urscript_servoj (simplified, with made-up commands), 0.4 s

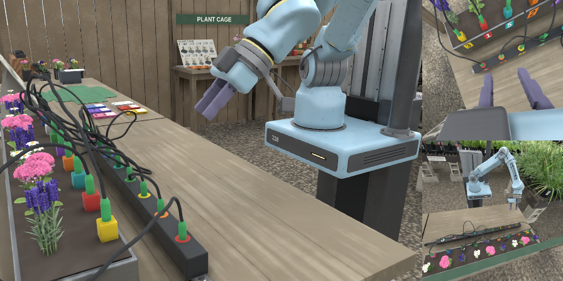R joints -70 45 -51 95 2 27 37, 609 302 220, 65 -13 -75, -22 -97 -2, 40. Torso joints 516. Base. Camera 886 800 352, -47 -83 -30, -87 49 0
servoj([-1.2180, 0.7778, -0.8960, 1.6591, 0.0293, 0.4642, 0.6458])
rq_move(112)
set_torso([0.516])
set_base([0.000, 0.000, 0.0000])

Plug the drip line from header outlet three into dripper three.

servoj([-1.4213, 0.6891, -1.0608, 1.9526, 0.0548, 0.4429, 0.7158])
set_base([0.000, 0.000, 0.0001])
